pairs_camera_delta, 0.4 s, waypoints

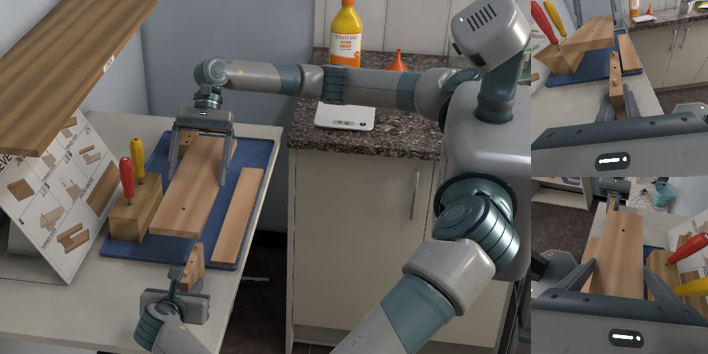R -161 5 1785, -13 98 -17, -98 -11 15, 110. L -154 228 1627, 15 -17 97, 99 9 -14, 18. Base. Camera 1136, 0 -83 -56

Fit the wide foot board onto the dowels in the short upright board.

R: position x=+21 y=+51 z=-96 rotation rx=-0.1 ry=-0.4 rz=-0.3 grip=-10 | L: position x=+1 y=+4 z=+2 rotation rx=-0.2 ry=+0.2 rz=-0.1 grip=-18 | base forward=+0 left=+0 turn_left=+0.0
